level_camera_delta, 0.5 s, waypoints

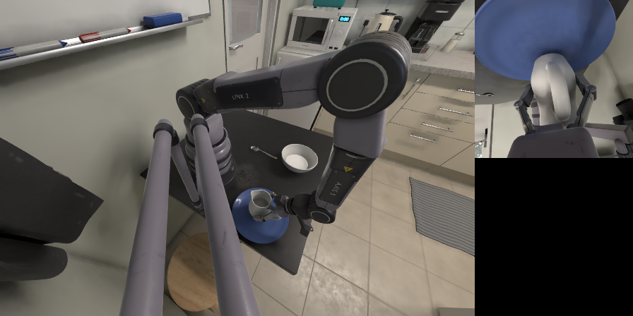R 80 499 230, -61 73 33, -47 1 -88, 73. Camera 565, 0 75 67, 100 0 0

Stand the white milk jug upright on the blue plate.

R501512500500500500491
